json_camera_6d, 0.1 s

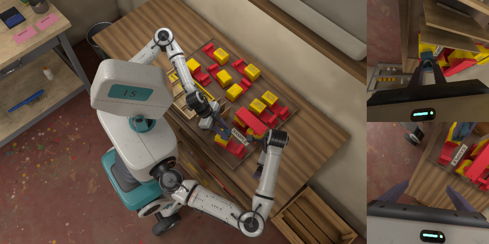R 329 170 1317, 2 44 90, 45 -81 38, 128. L 203 54 1456, 60 56 56, 40 -83 40, 28. Base. Camera 1458, -2 -44 -90
{"right": {"position": [0.329, 0.170, 1.317], "rotation": [-0.892, -0.401, 0.210, 0.453, -0.805, 0.383], "gripper": 0.128}, "left": {"position": [0.203, 0.054, 1.456], "rotation": [-0.690, 0.014, 0.724, 0.400, -0.825, 0.398], "gripper": 0.028}, "base": [0.000, 0.000, 0.000]}

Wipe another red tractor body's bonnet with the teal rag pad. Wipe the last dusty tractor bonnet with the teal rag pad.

{"right": {"position": [0.330, 0.171, 1.318], "rotation": [-0.892, -0.402, 0.209, 0.453, -0.805, 0.383], "gripper": 0.128}, "left": {"position": [0.191, 0.047, 1.462], "rotation": [-0.692, 0.016, 0.722, 0.397, -0.827, 0.398], "gripper": 0.024}, "base": [0.000, 0.000, 0.000]}
